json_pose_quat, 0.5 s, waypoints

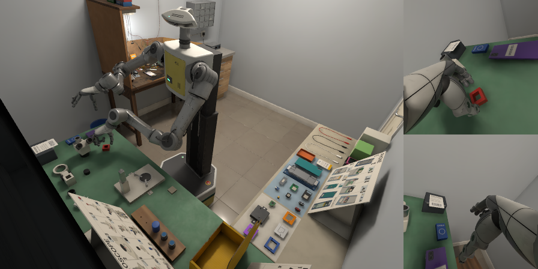R 603 -280 203, 35 -2 -94, 85 -42 32, 104, tips 9 -10 133, 25 112 135, 7 113 135, -11 113 131. L 586 -75 50, 1 0 -100, -89 45 0, 55, tips 13 -15 134, 26 -87 135, 7 -87 135, -11 -44 71. Base. Camera 792 1044 956, -52 -59 -62, -78 62 7
{"right": {"position": [0.603, -0.280, 0.203], "rotation": [0.105, 0.831, 0.528, 0.142], "gripper": 0.104, "thumb": [0.009, -0.010, 0.133], "index": [0.025, 0.112, 0.135], "middle": [0.007, 0.113, 0.135], "ring": [-0.011, 0.113, 0.131]}, "left": {"position": [0.586, -0.075, 0.050], "rotation": [0.003, -0.526, 0.850, -0.001], "gripper": 0.055, "thumb": [0.013, -0.015, 0.134], "index": [0.026, -0.087, 0.135], "middle": [0.007, -0.087, 0.135], "ring": [-0.011, -0.044, 0.071]}, "base": [0.000, 0.000, 0.000]}

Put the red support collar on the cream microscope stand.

{"right": {"position": [0.603, -0.279, 0.204]}, "left": {"position": [0.587, -0.074, 0.020], "rotation": [0.002, -0.526, 0.850, 0.001], "thumb": [0.012, -0.015, 0.134], "ring": [-0.011, -0.044, 0.070]}}
